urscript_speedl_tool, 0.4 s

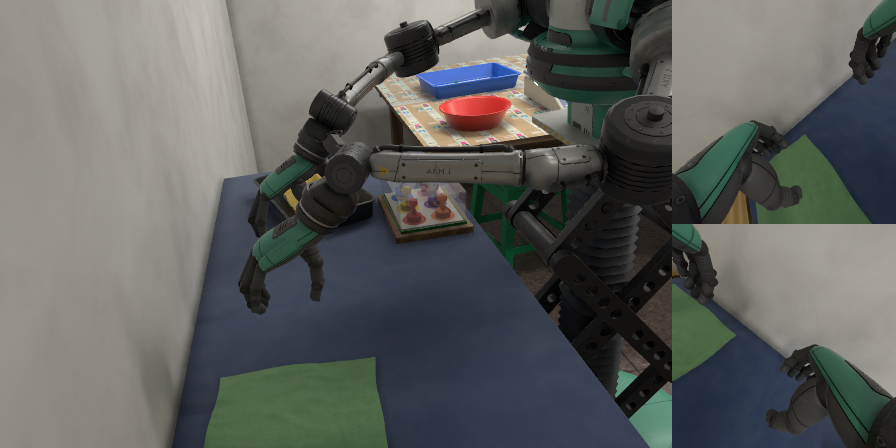R -135 443 880, -1 100 -4, -98 -2 -19, 58, tips 15 11 124, 21 83 125, 4 83 125, -12 84 122, -28 86 109. L -118 438 678, -2 100 5, 100 2 -5, 58, tips 15 -10 124, 21 -83 125, 4 -83 125, -13 -83 121, -27 -86 110. Base. Camera 608, -5 44 90, 99 11 0

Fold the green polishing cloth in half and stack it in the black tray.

speedl(in_tool([0.000, 0.000, 0.000, 0.00, 0.00, 0.00]), a=5) # right
rq_move(102) # right
set_thumb([0.000, 0.000, 0.000]) # right
set_index([0.000, 0.000, 0.000]) # right
set_middle([0.000, 0.000, 0.000]) # right
set_ring([0.000, 0.000, 0.000]) # right
set_little([0.000, 0.000, 0.000]) # right
speedl(in_tool([0.000, 0.000, 0.000, 0.00, 0.00, 0.00]), a=5) # left
rq_move(101) # left
set_thumb([0.000, 0.000, 0.000]) # left
set_index([0.000, 0.000, 0.000]) # left
set_middle([0.000, 0.000, 0.000]) # left
set_ring([0.000, 0.000, 0.000]) # left
set_little([0.000, 0.000, 0.000]) # left
set_base([0.010, 0.235, 0.002])
